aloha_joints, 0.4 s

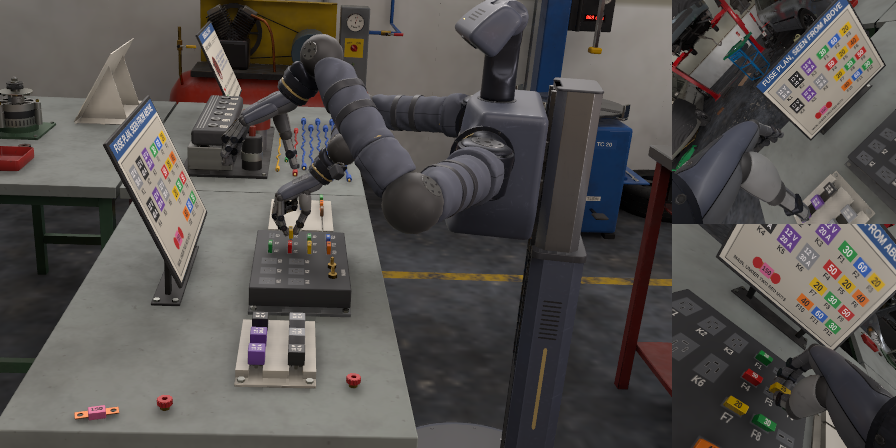R joints 84 23 -94 117 -138 81 -95, 482 17 886, 5 2 -100, 97 24 5, 4, tips 14 35 124, 24 55 125, 6 55 125, -10 43 56, -22 41 51. L joints 96 74 -56 114 85 -98 37, 462 355 1146, 0 0 -100, -100 0 0, 96, tips 15 12 123, 21 -106 124, 4 -106 125, -13 -107 122, -28 -104 102. Torso joints 631. Base. Camera 102 1726 1554, 15 -93 -35, -98 -18 5
[1.684, 1.292, -0.970, 1.982, 1.476, -1.705, 0.643, 1.00, 0.015, 0.012, 0.123, 0.021, -0.106, 0.124, 0.004, -0.106, 0.125, -0.013, -0.107, 0.122, -0.028, -0.104, 0.102, 1.466, 0.404, -1.647, 2.047, -2.406, 1.412, -1.654, 0.05, 0.014, 0.035, 0.124, 0.024, 0.055, 0.125, 0.006, 0.055, 0.125, -0.010, 0.043, 0.056, -0.022, 0.041, 0.051, 0.631, 0.000, 0.000, 0.000]

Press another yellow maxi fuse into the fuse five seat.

[1.684, 1.292, -0.970, 1.982, 1.476, -1.705, 0.643, 1.00, 0.015, 0.012, 0.123, 0.021, -0.106, 0.124, 0.004, -0.106, 0.125, -0.013, -0.107, 0.122, -0.028, -0.104, 0.102, 1.474, 0.404, -1.641, 2.046, -2.395, 1.415, -1.658, 0.00, 0.015, 0.046, 0.121, 0.023, 0.050, 0.124, 0.006, 0.049, 0.123, -0.010, 0.043, 0.056, -0.021, 0.041, 0.051, 0.631, 0.000, 0.000, 0.000]
